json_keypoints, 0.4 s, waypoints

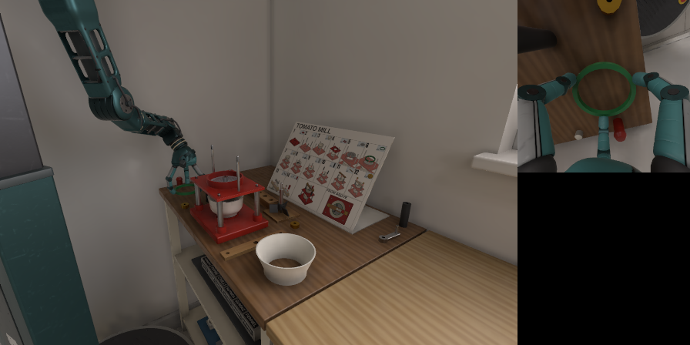R 424 25 36, 0 0 -100, -18 98 0, 93, tips 0 -55 153, 49 28 152, -47 27 152. Base. Camera -310 -681 420, 84 44 -32, 46 -89 -1
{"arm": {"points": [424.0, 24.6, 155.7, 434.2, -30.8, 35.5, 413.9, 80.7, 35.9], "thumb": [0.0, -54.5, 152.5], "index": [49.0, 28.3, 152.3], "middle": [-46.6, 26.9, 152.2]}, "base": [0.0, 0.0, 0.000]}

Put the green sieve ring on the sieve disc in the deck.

{"arm": {"points": [474.8, -80.9, 259.0, 469.9, -119.3, 135.2, 466.0, -21.3, 144.1], "thumb": [0.0, -43.7, 151.8], "index": [27.3, 15.7, 149.7], "middle": [-26.3, 14.9, 149.3]}, "base": [-0.1, 0.0, 0.000]}
